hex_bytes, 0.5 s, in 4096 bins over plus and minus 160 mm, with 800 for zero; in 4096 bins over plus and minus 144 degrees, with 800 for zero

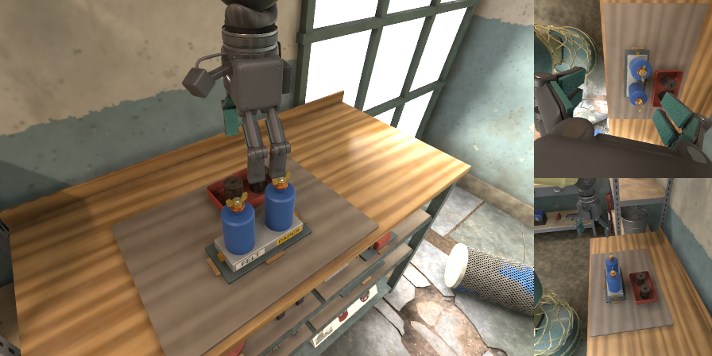R -18 259 356, 0 100 -1, -35 1 94, 112. Camera 593, 1 65 76, 100 -1 0

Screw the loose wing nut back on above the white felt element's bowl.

done
